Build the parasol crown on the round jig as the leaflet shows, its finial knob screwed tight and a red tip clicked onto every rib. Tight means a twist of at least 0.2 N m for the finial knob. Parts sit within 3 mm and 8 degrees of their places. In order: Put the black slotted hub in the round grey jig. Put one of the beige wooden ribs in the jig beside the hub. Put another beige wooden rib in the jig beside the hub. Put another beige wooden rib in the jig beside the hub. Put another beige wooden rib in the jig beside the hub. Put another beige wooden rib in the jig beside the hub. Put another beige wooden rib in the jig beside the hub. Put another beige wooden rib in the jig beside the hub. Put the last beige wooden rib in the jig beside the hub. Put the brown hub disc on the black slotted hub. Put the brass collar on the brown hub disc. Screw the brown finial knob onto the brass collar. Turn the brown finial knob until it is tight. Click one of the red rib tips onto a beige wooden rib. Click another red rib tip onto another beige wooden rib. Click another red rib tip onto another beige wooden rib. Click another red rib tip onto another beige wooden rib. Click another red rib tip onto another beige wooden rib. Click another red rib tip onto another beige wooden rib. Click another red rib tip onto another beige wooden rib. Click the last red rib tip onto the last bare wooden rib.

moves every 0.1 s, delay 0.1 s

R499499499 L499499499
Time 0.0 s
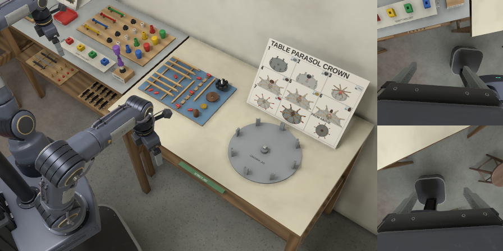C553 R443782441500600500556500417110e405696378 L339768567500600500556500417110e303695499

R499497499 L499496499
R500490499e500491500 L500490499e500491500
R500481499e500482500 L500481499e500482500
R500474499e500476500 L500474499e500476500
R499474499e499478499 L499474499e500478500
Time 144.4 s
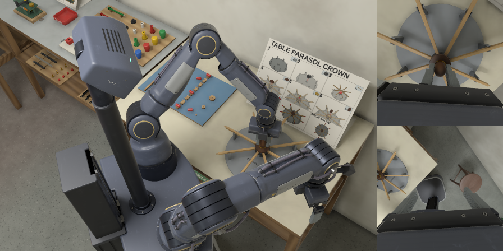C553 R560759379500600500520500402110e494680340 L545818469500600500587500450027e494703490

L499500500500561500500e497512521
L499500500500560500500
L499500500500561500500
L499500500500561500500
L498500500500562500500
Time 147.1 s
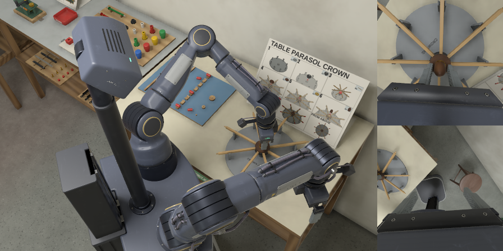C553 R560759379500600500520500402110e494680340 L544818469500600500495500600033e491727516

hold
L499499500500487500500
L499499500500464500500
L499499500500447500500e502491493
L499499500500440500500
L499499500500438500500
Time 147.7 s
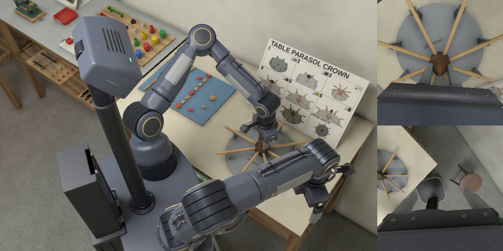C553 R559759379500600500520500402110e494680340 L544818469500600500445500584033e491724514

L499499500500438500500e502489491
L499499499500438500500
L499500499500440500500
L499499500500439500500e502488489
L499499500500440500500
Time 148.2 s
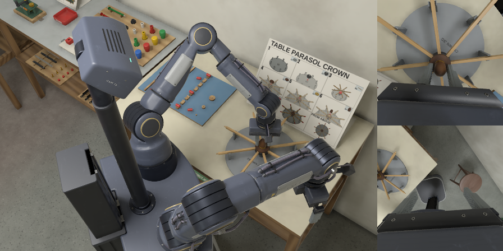C553 R560759379500600500520500402110e494680340 L544818469500600500401500489033e492717508

L499499500500440500500
L499499500500439500500e503489488
L499499500500438500500
L499499500500439500500
L499499500500439499500
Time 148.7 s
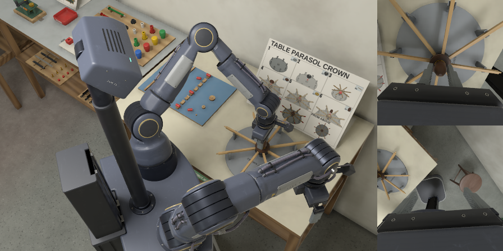C553 R560759379500600500520500402110e494680340 L544818469500600500464500407033e493710501

L499499500500439500500e502490486
L499499500500439500500
L499500500500439500500
L499500499500440500500
L499499500500440500500e503492484
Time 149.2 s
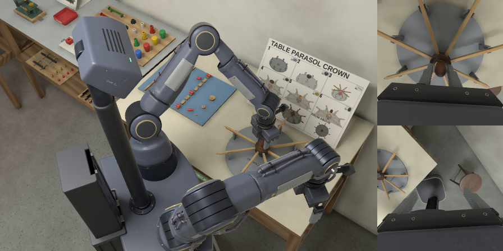C553 R560759379500600500520500402110e494680340 L544818469500600500566500425033e494704492

L499499500500440499500
L499499500500440499500
L499499500500439500500
L499499500500439500500
L499500500500451500488e503496485
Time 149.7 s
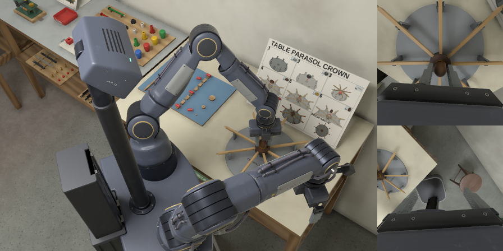C553 R560759379500600500520500402110e494680340 L544818469500600500597500525033e495700482

L499500500500477500500
hold
L499499500500500499500
hold
hold
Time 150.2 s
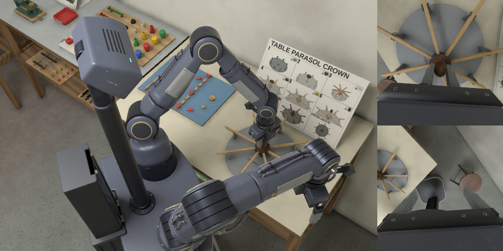C553 R560759379500600500520500402110e494680340 L544818469500600500584500554026e495700480

L499499500500513500500
L499499500500536500500
L499500500500554500500
L499500500500560500500
L499500500500560500500e498511523
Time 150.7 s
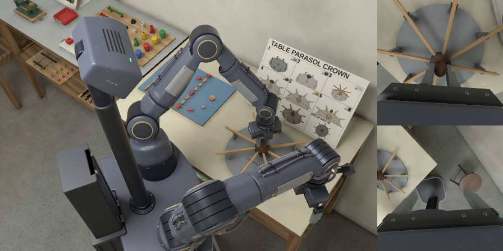C553 R560759379500600500520500402110e494680340 L544818469500600500600500502026e494702486

L499500500500561500500
L499500500500561500500
L499500500500560500500
L499500500500560500500
L499500500500561500500e498514520
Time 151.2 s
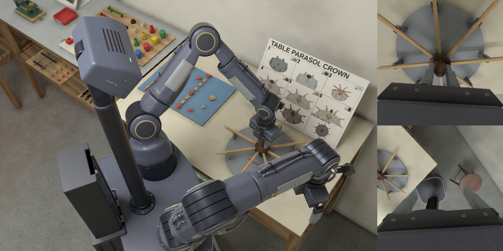C553 R560759379500600500520500402110e494680340 L545818469501600500548500412026e493707496

L499500500500560500500
L498500500500561500500
L498500500501561500500
L499500500501562500500e499514515
L499500500501562501500
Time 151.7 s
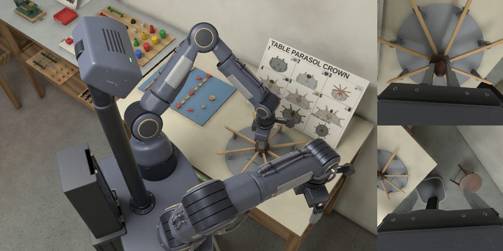C553 R560759379500600500520500402110e494680340 L544818469501600500445501417026e492713505

L499500501500561501500
L499500501500561500500
L499500500500560500500e498515513
L499500500500560500500
L499500500500560500500
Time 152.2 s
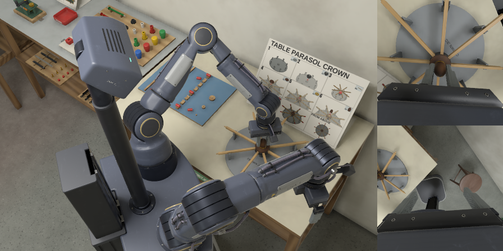C553 R560759379500600500520500402110e494680340 L544818469500600500401500510026e492720511

L499500500500562500500
L499500500500561500500e499514510
L499500500500562500500
L499500500500561500500
L499500500500547500500e499511506
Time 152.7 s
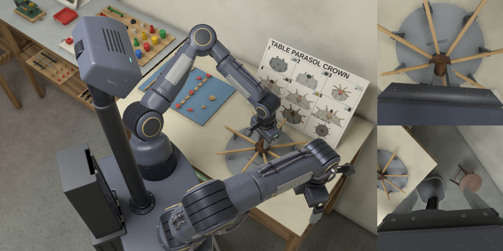C553 R560759379500600500520500402110e494680340 L545819469500600500464500593026e491726516

L499500500500525500500
hold
hold
hold
L499500500500500500515
L499500500500500500507
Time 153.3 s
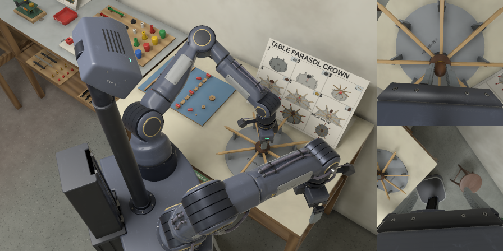C553 R560759379500600500520500402110e494680340 L544819469500600500496500600026e491728517

hold
hold
hold
L499499500
L499499500500487500500
L499499500500464500500
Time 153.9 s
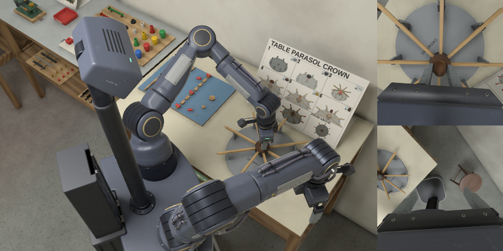C553 R560759379500600500520500402110e494680340 L544819469500600500489500599033e491727516

L499499500500446500500e502490493
L499499500500439500500
L499499499500439500500e502489492
L499499499500439500500
L499499499500438500500
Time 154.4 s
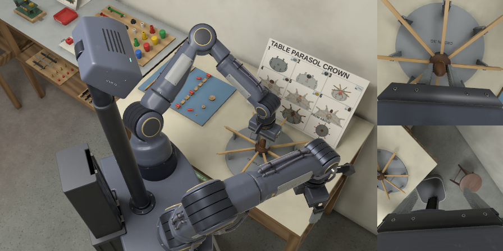C553 R560759379500600500520500402110e494680340 L544819469500600500410500543033e491721512

L499499500500439500500e502489490
L499499500500439500500
L499499500500440500500
L499499500500439500500e503489488
L499499500500439500500
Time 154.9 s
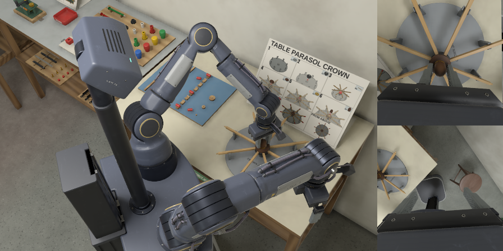C553 R560759379500600500520500402110e494680340 L544818469500600500421500439033e492715506

L499500500500440500500
L499499500500440500500
L499499500500439500500e503490487
L499499500500439500500
L499500500500438500500
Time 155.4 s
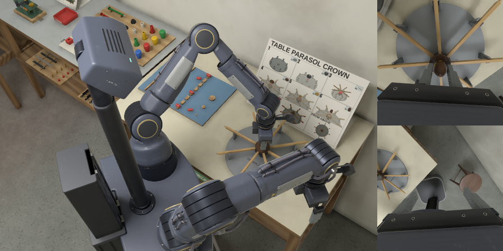C553 R560759379500600500520500402110e494680340 L544819469500600500517500402033e493709499

L499499500500439499500
L499499500500440499500
L499499500500440500500e503492485
L499499500500439500500
L499500500500440500500
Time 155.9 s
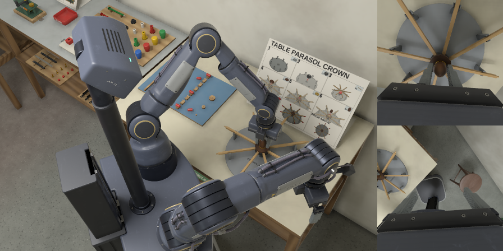C553 R560759379500600500520500402110e494680340 L544819469500600500595500470033e494703490

L499499499500439499500
L499499500500440499500
L499499500500452500489
L499500500500475500500
Le500501502
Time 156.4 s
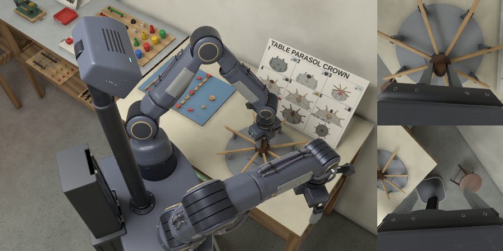C553 R560759379500600500520500402110e494680340 L545819469500600500584500554033e495700480

hold
hold
hold
L499499500500513500495
L499499500500536500500
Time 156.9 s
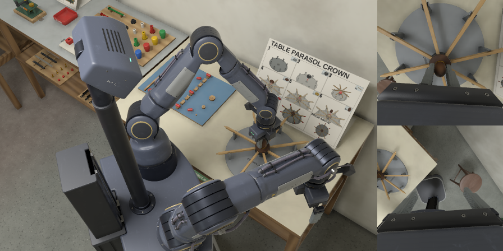C553 R560759379500600500520500402110e494680340 L544819469500600501587499549027e495700482

L499499500500554500500
L499499500500561500500
L499499500500561500500
L499500500500562501500e497512523
L499500500500561501500
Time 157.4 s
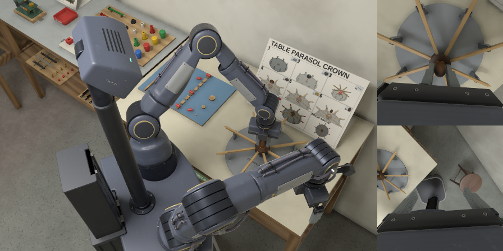C553 R560759379500600500520500402110e494680340 L545819469500600501587500450027e494704491

L499500500500561500500
L498500500500561500500
L499500500500561500500e498513519
L499500500500560501500
L499500500500560501500
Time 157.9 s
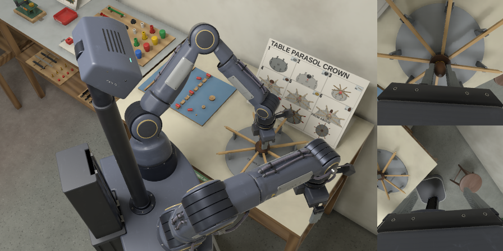C553 R560759379500600500520500402110e494680340 L545819469500600500495500400026e493710501

L499500500500560500500
L499500500500561500500e498514515
L499500500500560500500
L499500500500561500500
L499500500500548499500
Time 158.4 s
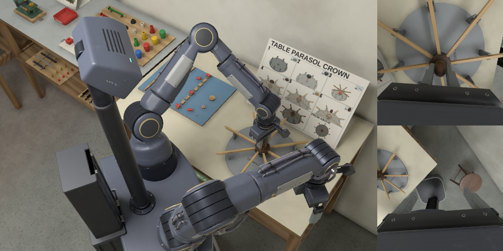C553 R560759379500600500520500402110e494680340 L544819469500600500409500458026e492717508

L499499500500524499500
hold
hold
L499499500500507500490e500505504
L499499500500514500500
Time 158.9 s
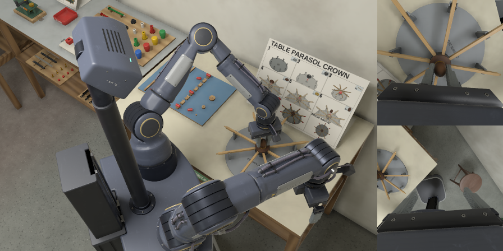C553 R560759379500600500520500402110e494680340 L544819469500600500402500482026e492718509

L499500500500517500500
L499500500500517500500
L499499500500517500500
L499499500500516500500
L499499500500516500500
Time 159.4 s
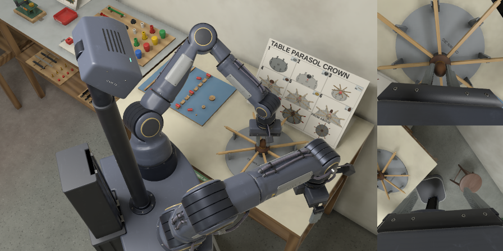C553 R560759379500600500520500402110e494680340 L544819469500600500401500512026e492720511

L499499500500517500500
L499499500500517500500
L499499500500517500500
L499499500500517500500
L499499500500517500500
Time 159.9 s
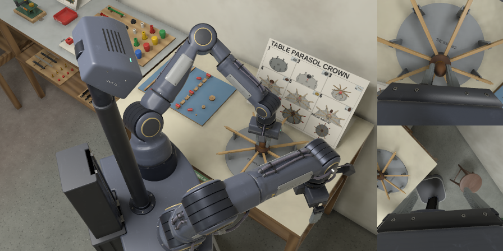C553 R560759379500600500520500402110e494680340 L544819469500600500409500541026e492721512

L499499500500517500500e500506504
L499499500500516500500
L499499500500513499500
L499499500500498500500
hold
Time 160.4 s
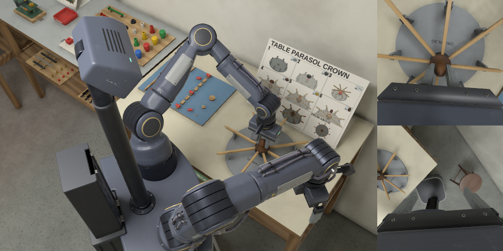C553 R560759379500600500520500402110e494680340 L544819469500600500418500557026e491723513

hold
hold
hold
L499499500500506500500
L499499500500512500500
L499499500500513500500
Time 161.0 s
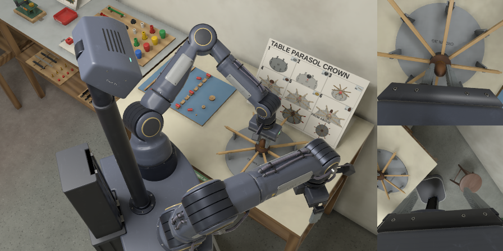C553 R560759379500600500520500402110e494680340 L545819469500600500421500561026e492723513

L499499500500511500500
L499499499500509500500
L499499499500508500500
hold
hold
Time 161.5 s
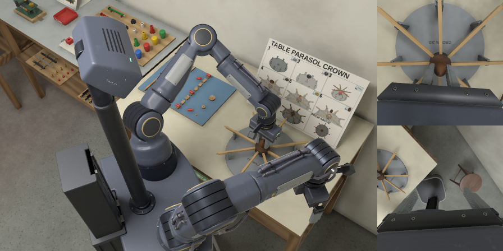C553 R560759379500600500520500402110e494680340 L545819469500600500430500571026e492724514

hold
L499499500500504500500
L499499500500506500500
L499500500500507499500
L499500500500506499500
L499499500500505500500
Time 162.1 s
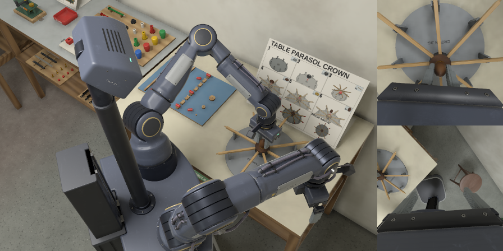C553 R560759379500600500520500402110e494680340 L545819469500600500435500576026e491724514

hold
L499499500500502500500
hold
hold
L499499500500505500500
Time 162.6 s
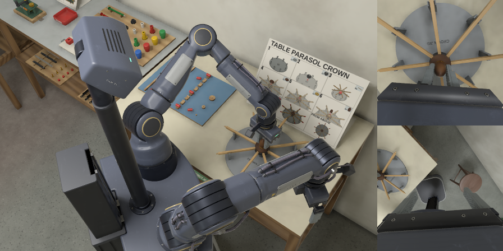C553 R560759379500600500520500402110e494680340 L545819469500600500438500578026e491724514

L499499500500508500500
L499500500500509500500
L499500500500507500500
L499500500500506500500
L499500500500504500500e500505503
